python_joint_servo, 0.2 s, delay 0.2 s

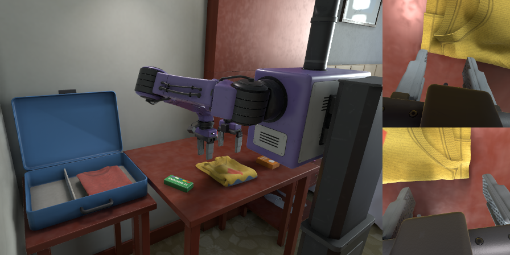R joints 92 27 72 107 -65 -87 9, 415 -44 144, -5 0 -100, 99 10 -5, 94. L joints 97 34 64 111 -66 -81 8, 417 94 135, -5 0 -100, -100 0 5, 50. Torso joints 759. Base. Camera -354 710 587, 78 -54 -32, -56 -83 4
right.servo_j([1.602, 0.473, 1.250, 1.864, -1.138, -1.519, 0.150])
right.gripper.move(0.094)
left.servo_j([1.688, 0.594, 1.123, 1.935, -1.159, -1.415, 0.146])
left.gripper.move(0.050)
torso.move(0.759)
base.move(0.000, 0.000, 0.000)

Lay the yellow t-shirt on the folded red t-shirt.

right.servo_j([1.577, 0.433, 1.217, 1.821, -1.175, -1.471, 0.233])
left.servo_j([1.668, 0.576, 1.113, 1.919, -1.186, -1.390, 0.146])
